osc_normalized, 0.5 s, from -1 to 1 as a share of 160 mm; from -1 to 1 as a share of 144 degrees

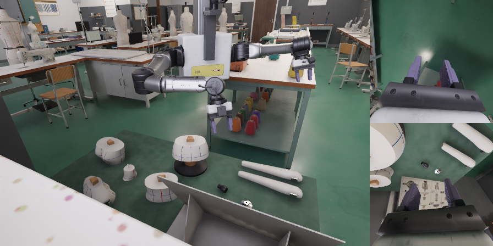R 620 -110 230, 35 7 -94, 9 99 11, 55. L 403 421 334, 25 13 -96, -44 -86 -24, 43. Base. Camera 1317 -409 647, -87 18 -46, 22 98 -3

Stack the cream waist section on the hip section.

[0.139, -0.842, -0.213, -0.033, -0.002, -0.070, -0.17, 0.000, 0.000, 0.000, 0.000, 0.000, 0.000, 0.08, 0.000, 0.000, 0.000]
